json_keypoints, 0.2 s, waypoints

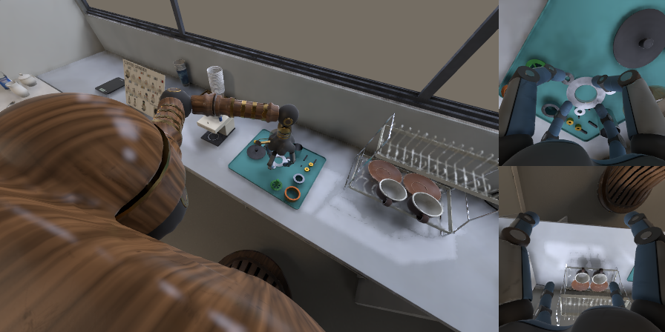R 365 -470 1302, 0 0 -100, 61 79 0, 195, tips 0 -110 179, 109 0 179, 0 109 179, -109 0 179. L 606 221 961, 0 0 -100, 3 100 0, 62, tips 0 39 178, 55 0 178, 0 -42 178, -55 0 178. Base. Camera 95 40 1655, 47 33 -82, 57 -82 0
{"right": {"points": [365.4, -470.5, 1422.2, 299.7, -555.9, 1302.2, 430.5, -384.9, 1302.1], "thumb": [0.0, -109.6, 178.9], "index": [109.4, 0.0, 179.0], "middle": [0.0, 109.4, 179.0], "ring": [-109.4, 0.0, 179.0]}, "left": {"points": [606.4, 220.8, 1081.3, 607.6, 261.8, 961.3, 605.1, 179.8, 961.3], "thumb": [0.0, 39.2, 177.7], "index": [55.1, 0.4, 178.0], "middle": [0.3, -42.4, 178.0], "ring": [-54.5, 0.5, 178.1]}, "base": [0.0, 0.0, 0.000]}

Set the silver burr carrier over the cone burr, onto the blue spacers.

{"right": {"points": [365.1, -470.4, 1422.2, 299.4, -556.0, 1302.4, 430.3, -384.9, 1302.1]}, "left": {"points": [609.5, 251.6, 1109.8, 613.0, 285.2, 989.9, 605.7, 218.2, 989.8], "thumb": [0.0, 31.9, 174.7], "index": [43.2, 0.2, 175.0], "middle": [-0.2, -30.8, 173.2], "ring": [-42.6, 0.3, 175.1]}}
